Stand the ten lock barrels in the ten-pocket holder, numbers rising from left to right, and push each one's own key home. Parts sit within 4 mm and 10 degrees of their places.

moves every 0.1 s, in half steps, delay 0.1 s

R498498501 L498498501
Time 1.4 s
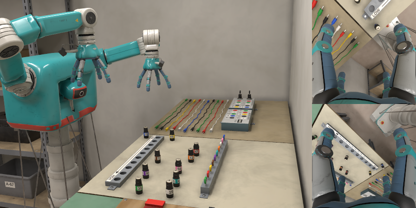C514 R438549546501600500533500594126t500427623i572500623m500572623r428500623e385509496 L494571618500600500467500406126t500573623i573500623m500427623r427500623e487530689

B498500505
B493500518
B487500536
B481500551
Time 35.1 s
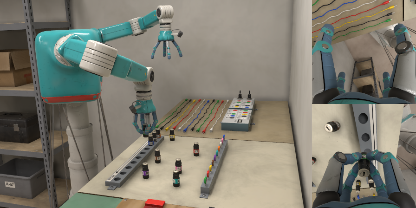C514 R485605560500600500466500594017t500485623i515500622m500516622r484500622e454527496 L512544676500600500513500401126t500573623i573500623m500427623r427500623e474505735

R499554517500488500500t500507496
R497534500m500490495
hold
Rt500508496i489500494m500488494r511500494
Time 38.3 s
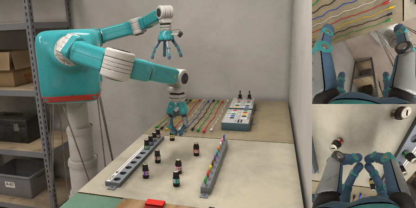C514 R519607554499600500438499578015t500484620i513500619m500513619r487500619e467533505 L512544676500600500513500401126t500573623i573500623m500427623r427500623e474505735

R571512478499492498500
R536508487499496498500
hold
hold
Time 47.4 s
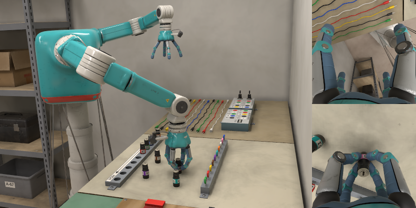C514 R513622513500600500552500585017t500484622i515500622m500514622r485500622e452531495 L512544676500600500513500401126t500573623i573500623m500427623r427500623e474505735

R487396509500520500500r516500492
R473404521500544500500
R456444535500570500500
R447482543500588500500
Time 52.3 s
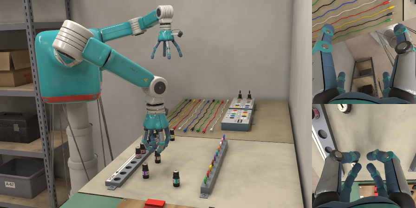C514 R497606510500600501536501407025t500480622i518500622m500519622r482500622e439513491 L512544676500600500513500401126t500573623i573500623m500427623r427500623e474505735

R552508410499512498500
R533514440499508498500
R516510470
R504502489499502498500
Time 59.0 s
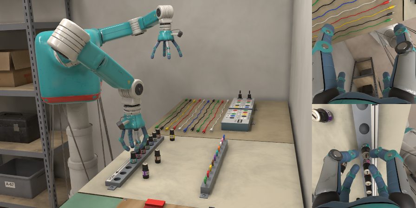C514 R476609532500600499471501596029t500479622i521500622m500521622r479500622e435512490 L512544676500600500513500401126t500573623i573500623m500427623r427500623e474505735

R563490517500592500500t500499501i502500501m500502501r498500501
R565504518499598498500
R563506517499594498500m500504502r496500502
R549508513499574498500
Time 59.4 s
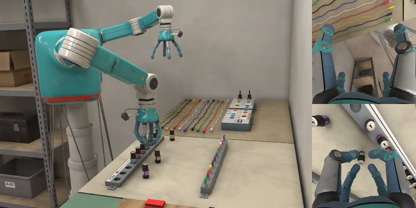C514 R489607536500600500537500593029t500478623i521500622m500521622r479500622e441518491 L512544676500600500513500401126t500573623i573500623m500427623r427500623e474505735

R532512509499550498500
R514510504500526500500
R504502502
hold
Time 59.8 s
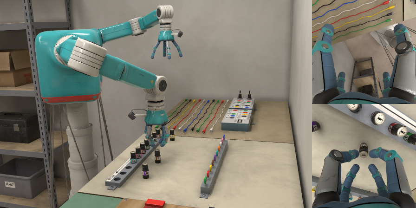C514 R495609538499600500564500576031t500478623i522500623m500522623r478500623e447525493 L512544676500600500513500401126t500573623i573500623m500427623r427500623e474505735

hold
R496522498e504508502
R495548497t500504500i497500500m500496500r504500500e510522505
R497560497t500505500i496500500m500495500
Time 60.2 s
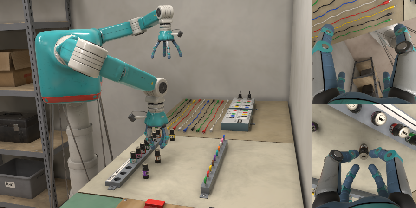C514 R495613538499600500564500577031t500478623i522500623m500522623r478500623e447526493 L512544676500600500513500401126t500573623i573500623m500427623r427500623e474505735

R499556498t500505500m500495500r505500500
R498534501t500503500i496500500m500496500r504500500
R498510501t500502499i497500499m500496498r504500498
Rt500508496i489500495m500487494r512500494
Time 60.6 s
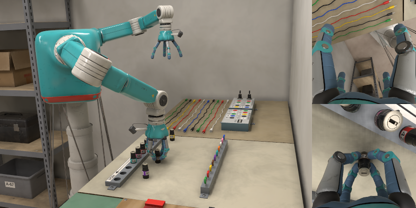C514 R495622538499600500564500577021t500483623i518500623m500517623r483500623e449533494 L512544676500600500513500401126t500573623i573500623m500427623r427500623e474505735

Rt500513493i482500490m500480489r518500490
R499494498t500513493
R497470500
R496442498500502500500
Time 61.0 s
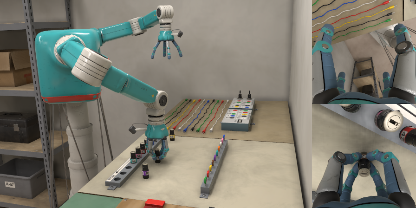C514 R495622538499600500564500577017t500485622i516500621m500515622r485500622e449533494 L512544676500600500513500401126t500573623i573500623m500427623r427500623e474505735

R485410492499508498500
R465396478500516500500
R430424455500532500500
R401470438500546500500
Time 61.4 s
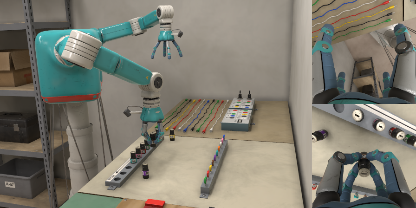C514 R490604534500600500571500571017t500485622i516500621m500515622r485500622e443519491 L512544676500600500513500401126t500573623i573500623m500427623r427500623e474505735

R396514434500548500500
R411540442500542500500
R446556465500524500500
R481556487500508500500
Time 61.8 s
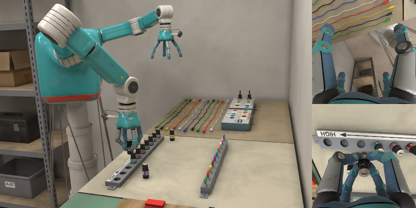C514 R470608521500600500589500545017t500485622i516500621m500515622r485500622e430502491 L512544676500600500513500401126t500573623i573500623m500427623r427500623e474505735

R496536498
hold
R498498501500500500500
hold
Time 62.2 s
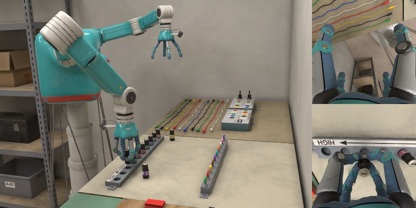C514 R469615521500600500590500544017t500485622i516500621m500515622r485500622e431507490 L512544676500600500513500401126t500573623i573500623m500427623r427500623e474505735

R500500500
R500510500500492500500
R500520500500486500500
R500522500500488500500
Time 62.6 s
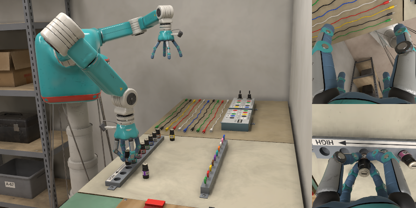C514 R470617521500600500588500547017t500485622i516500621m500515622r485500622e431508490 L512544676500600500513500401126t500573623i573500623m500427623r427500623e474505735

R500520500
R500516500
R499512498
R497506500
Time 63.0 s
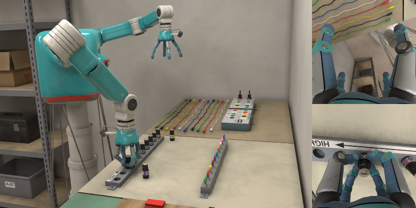C514 R470621521500600500587500550017t500485622i516500621m500515622r485500622e433513489 L512544676500600500513500401126t500573623i573500623m500427623r427500623e474505735

R498502501
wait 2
Rt500507497i492500496m500490495r508500496
R498498501t500501500i499500500m500499500r501500500
Rt500498500i501500500m500501500r499500500
Rt500497500i503500500m500502500r498500500
Rt500496500i504500500m500503500r497500500
R500496500t500493500i508500500m500508500r492500500
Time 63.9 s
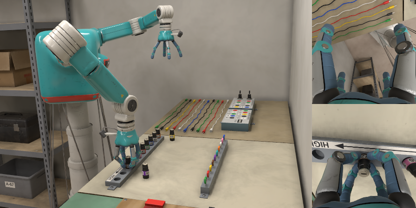C514 R470622521500600500587500550021t500483622i517500622m500517623r483500622e433513489 L512544676500600500513500401126t500573623i573500623m500427623r427500623e474505735

R500490500t500493500i506500501m500508500
R500482500i505500501r494500501
R498462501
R501444504t500503501i498500501m500498501r502500501
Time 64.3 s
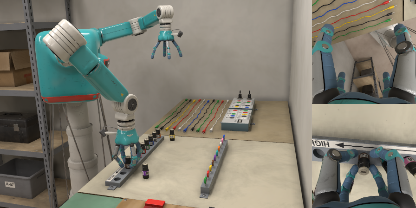C514 R470620521500600500587500550036t500475623i524500622m500524623r476500622e432512489 L512544676500600500513500401126t500573623i573500623m500427623r427500623e474505735

R515432529500506500500t500505498i492500497m500491497r508500497
R533434559500510500500t500502500i498500500m500498500r503500500
R550458589500516500500t500507498i491500497m500491497r510500497
R560486609500518500500t500513494i482500491m500482491r518500491
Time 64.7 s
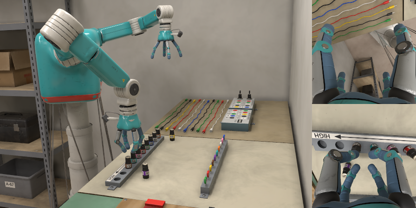C514 R473607527500600500588500547028t500478622i520500621m500520622r480500622e432506491 L512544676500600500513500401126t500573623i573500623m500427623r427500623e474505735

R565502615500520500500t500501500i498500500m500498500r502500500e591614514
R567502617500520500500t500493503i509500504m500509504r491500504
R566500620500520500500
R565502618499520498500
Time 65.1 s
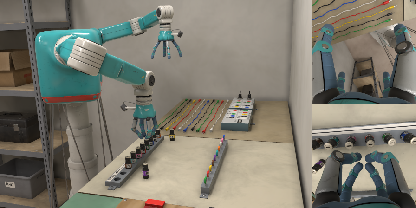C514 R487606551500600500594500533020t500482621i515500620m500515620r486500621e449527494 L512544676500600501513501401126t500573623i573500623m500427623r427500623e474505735

R567502617499520498500i503500501m500503501
R565502618500520500500
R564500617500520500500
R560502609500520497500e574532600
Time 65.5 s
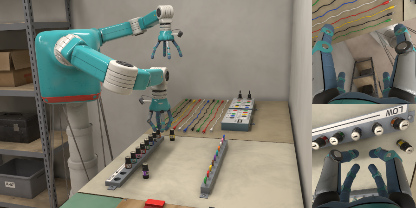C514 R501607577499600500598501519031t500478623i522500623m500522623r478500623e471545511 L512544676500600501513500401126t500573623i573500623m500427623r427500623e474505735

R548506586500516497500
R531508558502510499500
R514506528
R504500510
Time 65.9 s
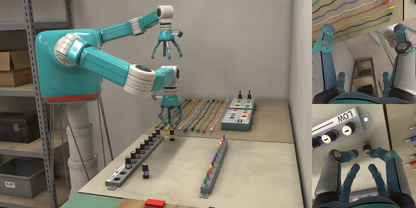C514 R511608595499600500600501507031t500478623i522500623m500522623r478500623e482550529 L512544676500600500513500401126t500573623i573500623m500427623r427500623e474505735

hold
hold
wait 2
R497498497
hold
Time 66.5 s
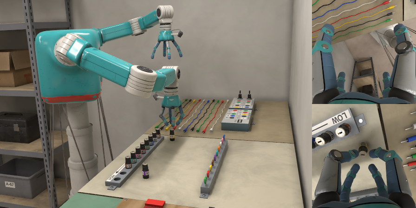C514 R512609597500600500600500507031t500478623i522500623m500522623r478500623e483551530 L512544676500600500513500401126t500573623i573500623m500427623r427500623e474505735

hold
hold
R497524500
R494550500t500504500i496500500m500496500r504500500
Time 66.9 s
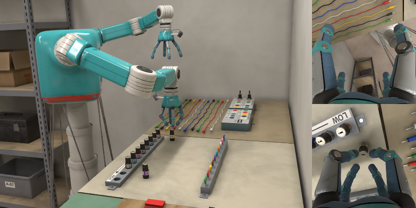C514 R512609597500600501600500507031t500478623i522500623m500522623r478500623e483551529 L512544676500600500513500401126t500573623i573500623m500427623r427500623e474505735

R494562500t500505500i495500500m500495500r505500500
R497556500t500505500i495500500m500495500r505500500
R497532500t500503499i496500498m500495498r505500498
R497510500t500510495i486500493m500485493r515500493
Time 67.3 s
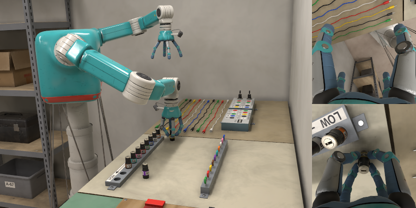C514 R512622596500600500600500507022t500483623i518500623m500518623r483500623e481557531 L512544676500600500513500401126t500573623i573500623m500427623r427500623e474505735

Rt500502499i496500498m500496498r504500498
Rt500506498i490500496m500490496r510500496
R498492501t500512494i482500490m500482490r518500490
R498474501t500515492i478500487m500478487r522500487
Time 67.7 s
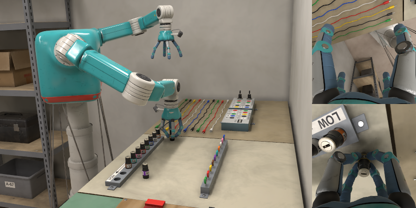C514 R512622596500600500600500507018t500484622i516500622m500516622r485500622e480557531 L512544676500600500513500401126t500573623i573500623m500427623r427500623e474505735

R497448497i479500488m500480488r521500488
R491416487t500512493i481500490m500481489r519500489
R480400467500496500500t500512494i482500491m500482490r518500490
R464426434500492500500t500511494i483500491m500483491
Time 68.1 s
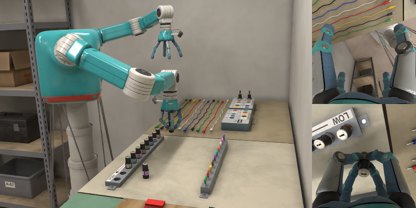C514 R510609595500600501600500507017t500485622i515500622m500515622r485500622e481553529 L512544676500600500513500401126t500573623i573500623m500427623r427500623e474505735

R446464401498488501500r517500491
R436488386498486501500i483500491m500484491
R435494385501484502500t500510495e413444403
R434496387501486502500i484500492m500484492r516500492
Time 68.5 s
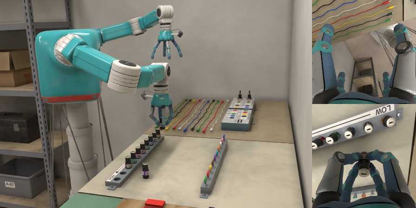C514 R500602574500600500599500516017t500485622i515500622m500515622r485500622e471543511 L512544676500600500513500401126t500573623i573500623m500427623r427500623e474505735

R436496386500486500500
R437496385500486500500
R437496385498486501500i485500492m500485492
R437496385498486501500t500509495r515500492
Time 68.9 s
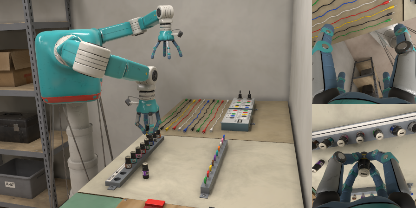C514 R487602549500600500596500527017t500485622i515500622m500515622r485500622e449527494 L512544676500600500513500401126t500573623i573500623m500427623r427500623e474505735

R437496385501486502500
R437496385501486502500i485500493m500486493
R439500386500486500500
R446522398499486498500
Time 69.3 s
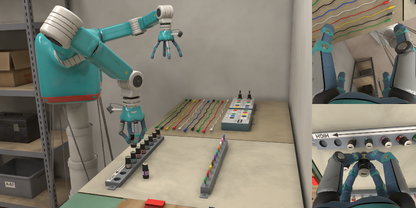C514 R473603524499600500593501537017t500485622i516500622m500515622r485500622e431503491 L512544676500600500513500401126t500573623i573500623m500427623r427500623e474505735

R456544416499488498500
R472556450
R490552482
R499532498
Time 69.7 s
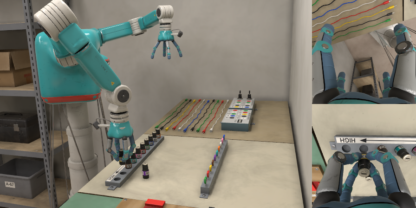C514 R466613510500600500590500544017t500485622i515500622m500515622r485500622e427497493 L512544676500600500513500401126t500573623i573500623m500427623r427500623e474505735

hold
hold
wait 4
R501498502
hold
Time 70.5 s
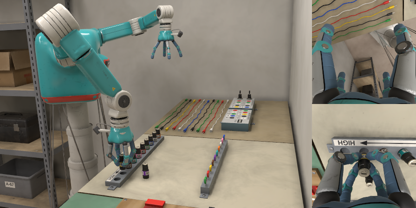C514 R466615510500600500590500543017t500485622i515500622m500515622r485500622e428501491 L512544676500600500513500401126t500573623i573500623m500427623r427500623e474505735

hold
hold
R497508500500488500500
R497520500500480500500
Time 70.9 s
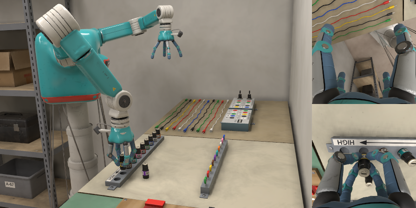C514 R466615510500600500590500544017t500485622i515500622m500515622r485500622e429502491 L512544676500600500513500401126t500573623i573500623m500427623r427500623e474505735

R497522500500484500500
R497518500
R497516500
R497514500
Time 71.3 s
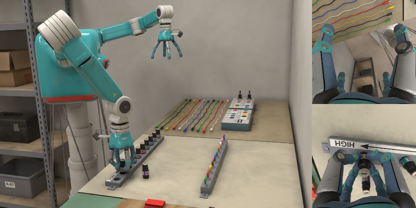C514 R466620510500600500585500552017t500485622i515500622m500515622r485500622e429506490 L512544676500600500513500401126t500573623i573500623m500427623r427500623e474505735

R499508498
hold
Rt500509496i484500492
hold
Rt500507497i488500494m500489495r512500495
Rt500502499i496500498m500496498r504500498
Rt500499500i501500500m500501500r499500500
R499498498t500498500i502500500m500502500r498500500
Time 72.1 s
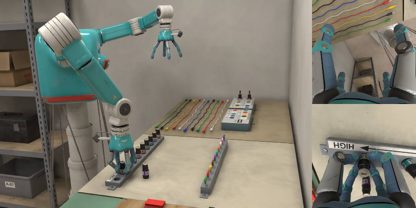C514 R466622510500600500585500552019t500484622i517500622m500516622r484500623e430508490 L512544676500600500513500401126t500573623i573500623m500427623r427500623e474505735

Rt500497500i503500500m500503500r497500500
Rt500496500i504500500m500504500r496500500
Rt500493500i508500500m500508500r492500500
R498490501
R498482501t500496501m500505501r494500501
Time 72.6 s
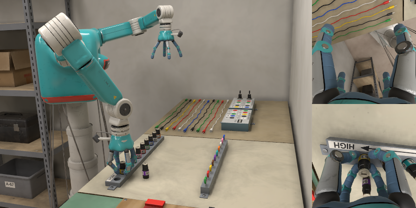C514 R466622510500600500585500552029t500479623i521500623m500521622r480500623e430508490 L512544676500600500513500401126t500573623i573500623m500427623r427500623e474505735

R500466500i502500501
R503450500503498500500t500502500i497500500m500498500r502500500
R521434497502486499500t500506498i492500498m500492497r509500497
R543430495500472500500t500503500i497500500m500497500r503500500
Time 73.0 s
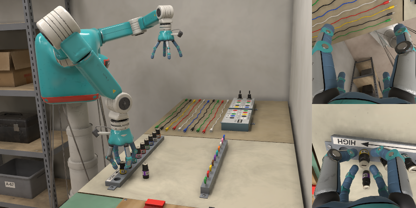C514 R466615510500600500585500553036t500475623i525500623m500525623r475500623e429502491 L512544676500600501513500401126t500573623i573500623m500427623r427500623e474505735

R567456489500456500500t500505499i493500498m500493498r507500498
R582490487501446502500t500511496i485500494m500485494r515500494
R567512489501454502500t500498501i502500501m500502501r498500501
R543518495500470500500
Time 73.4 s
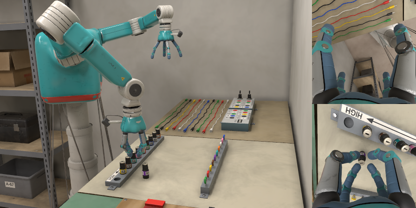C514 R479607508500600500566500575019t500483621i516500620m500516620r485500620e430502492 L512544676500600500513500401126t500573623i573500623m500427623r427500623e474505735

R519510497499486498500
R504502499499494498500
hold
hold
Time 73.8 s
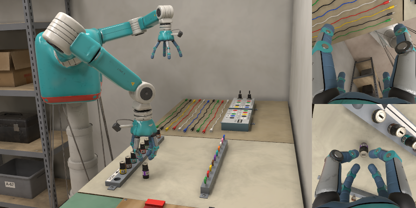C514 R485609507500600500555500584030t500478623i521500623m500521623r479500623e432508490 L512544676500600500513500401126t500573623i573500623m500427623r427500623e474505735

hold
hold
R497498500
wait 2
R499524498
R497548497t500505500i496500500m500496500r504500500
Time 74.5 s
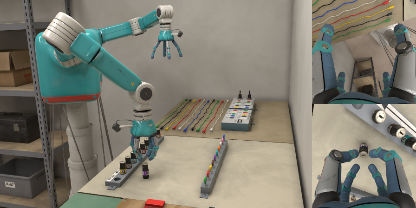C514 R485609507500600500555500584031t500478623i522500623m500522623r478500623e432508490 L512544676500600500513500401126t500573623i573500623m500427623r427500623e474505735

R499560498t500506500i495500500r505500500
R499556498i495500500m500495500r505500500
R497534500t500503499i496500499m500496499r504500499
R497510500t500509496i488500495m500488495r512500495
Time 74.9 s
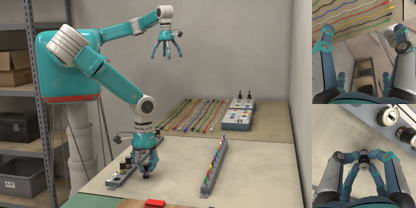C514 R485621507500600500555500584022t500483623i518500623m500518623r482500623e435517489 L512544676500600500513500401126t500573623i573500623m500427623r427500623e474505735

Ri488500494m500488494r512500494
hold
R500494500i490500495r510500495
R500474500m500490495
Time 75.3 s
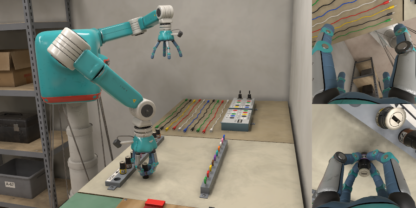C514 R485623507500600500555500584018t500485623i516500622m500516622r485500622e435518489 L512544676500600500513500401126t500573623i573500623m500427623r427500623e474505735

R497448500500502500500
R490416498500508500500
R475400493500516500500
R436422478500540500500
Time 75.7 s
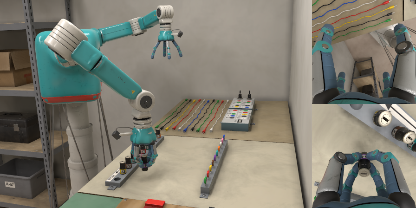C514 R484613507500600500557500582018t500485623i516500622m500516622r485500622e433510490 L512544676500600501513501401126t500573623i573500623m500427623r427500623e474505735

R403462467502564499500
R402510466502566499500
R421544473500554500500
R454558484498530501500
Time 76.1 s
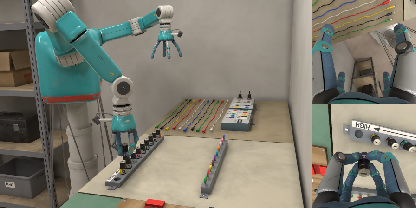C514 R468604501500600500583500556018t500485623i516500622m500516622r485500622e426491495 L512544676500600500513500401126t500573623i573500623m500427623r427500623e474505735

R483552493500510500500
R497530500
hold
R500498500
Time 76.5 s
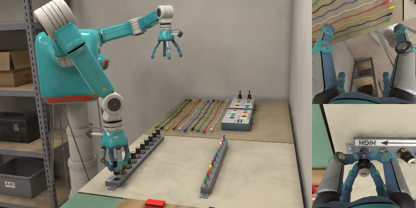C514 R462615499500600501590500544018t500485623i516500622m500516622r485500622e427497493 L512544676500600500513500401126t500573623i573500623m500427623r427500623e474505735

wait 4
R500496500
hold
hold
R499498498
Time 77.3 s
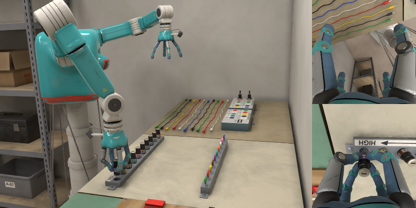C514 R462615499500600500590500544018t500485623i516500622m500516622r485500622e427497493 L512544676500600500513500401126t500573623i573500623m500427623r427500623e474505735

hold
R497504500500496500500
R497518500500490500500
R497524500500488500500
R498520501
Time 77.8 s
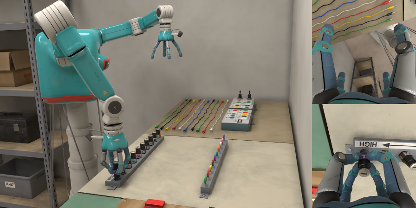C514 R462618499500600500588500548018t500485623i516500622m500516622r485500622e427499492 L512544676500600500513500401126t500573623i573500623m500427623r427500623e474505735

R498516501
R497514500
R499510498
R500504500
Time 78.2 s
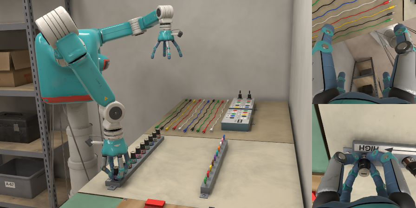C514 R462622499500600500587500549018t500485623i516500622m500516622r485500622e428503491 L512544676500600500513500401126t500573623i573500623m500427623r427500623e474505735

hold
Rt500508496i489500495m500489495r511500495
hold
Rt500504499i494500498m500494498r506500498
Rt500499500i499500500m500499500r501500500
Rt500498500i501500500m500501500r499500500
Rt500497500i503500500m500503500r497500500
R499498498t500497500i504500500m500504500r496500500
Rt500492500i508500500m500508500r492500500
